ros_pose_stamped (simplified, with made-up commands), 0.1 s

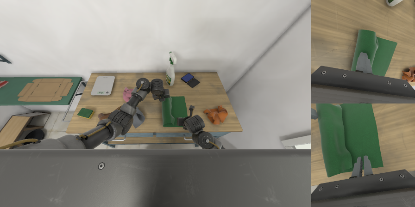R 389 -182 899, 45 4 -89, 1 -100 -4, 7. L 553 -63 917, 21 -26 -94, 1 -96 27, 0. Base. Head 0 59. Camera 118 -1 1575, 52 0 -86, 0 -100 0
right_pose: {position: {x: 0.3892, y: -0.1822, z: 0.8992}, orientation: {x: -0.972, y: 0.001, z: -0.233, w: 0.022}}
right_gripper: {position: 0.0067}
left_pose: {position: {x: 0.5527, y: -0.0632, z: 0.9165}, orientation: {x: 0.985, y: 0.020, z: 0.105, w: 0.133}}
left_gripper: {position: 0.0000}
base: {forward: 0.0000, left: 0.0000, turn_left: 0.000}
head: {pan: -0.002, tilt: 1.028}

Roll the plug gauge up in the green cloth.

right_pose: {position: {x: 0.3928, y: -0.1762, z: 0.8917}, orientation: {x: -0.968, y: 0.010, z: -0.248, w: 0.042}}
right_gripper: {position: 0.0000}
left_pose: {position: {x: 0.5526, y: -0.0628, z: 0.9161}, orientation: {x: 0.985, y: 0.020, z: 0.105, w: 0.133}}
